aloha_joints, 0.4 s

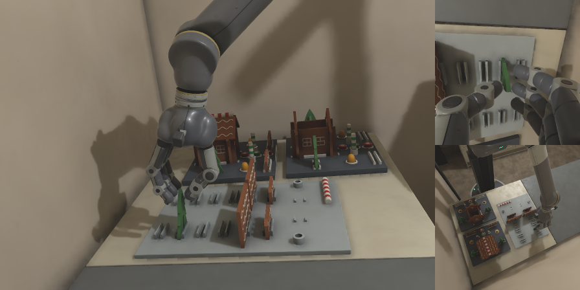R joints -11 57 -7 72 -7 43 1, 805 69 111, 26 -3 -97, 96 -13 26, 14, tips 0 -20 176, 30 17 178, 0 17 178, -30 17 178. Torso joints 884. Base. Camera 650 856 446, 9 -95 -30, -99 -5 -13
[-0.188, 0.989, -0.124, 1.252, -0.130, 0.754, 0.022, 0.09, 0.000, -0.020, 0.176, 0.030, 0.017, 0.178, 0.000, 0.017, 0.178, -0.030, 0.017, 0.178, 0.884, 0.000, 0.000, 0.000]

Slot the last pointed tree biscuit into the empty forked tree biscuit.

[-0.188, 0.988, -0.124, 1.254, -0.129, 0.753, 0.023, 0.02, 0.000, -0.015, 0.176, 0.030, 0.013, 0.178, 0.000, 0.012, 0.178, -0.030, 0.013, 0.178, 0.884, 0.000, 0.000, 0.000]
